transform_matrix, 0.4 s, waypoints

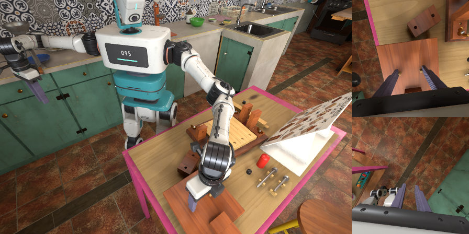R 342 -390 176, 0 0 -100, -26 -96 0, 30. L 582 440 87, -1 -1 -100, -75 66 1, 82. Base. Camera 827 400 678, -71 -17 -68, -24 97 1
right matrix: 0.965 -0.264 -0.001 0.342 -0.264 -0.965 0.002 -0.390 -0.001 -0.002 -1.000 0.176; gripper: 0.030
left matrix: -0.664 -0.747 -0.012 0.582 -0.747 0.664 -0.006 0.440 0.012 0.005 -1.000 0.087; gripper: 0.082
base: 0.000 0.000 0.000

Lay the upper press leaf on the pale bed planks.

right matrix: 0.964 -0.264 0.000 0.341 -0.264 -0.964 0.005 -0.390 -0.002 -0.005 -1.000 0.176
left matrix: -0.834 -0.552 0.002 0.554 -0.552 0.834 -0.001 0.446 -0.002 -0.002 -1.000 0.157; gripper: 0.072
